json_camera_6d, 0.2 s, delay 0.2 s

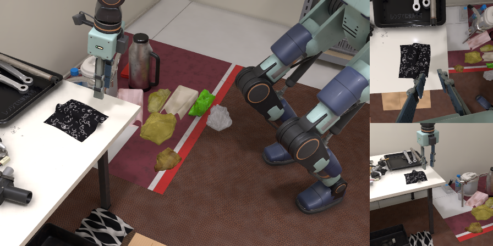R -218 -99 1120, -20 71 68, 21 -65 73, 40. Camera 1205, 8 -76 -65
{"arm": {"position": [-0.218, -0.099, 1.120], "rotation": [-0.957, -0.287, 0.024, 0.212, -0.645, 0.734], "gripper": 0.040}}

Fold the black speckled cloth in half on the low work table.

{"arm": {"position": [-0.256, -0.083, 1.149], "rotation": [-0.826, -0.529, 0.195, 0.502, -0.532, 0.682], "gripper": 0.040}}
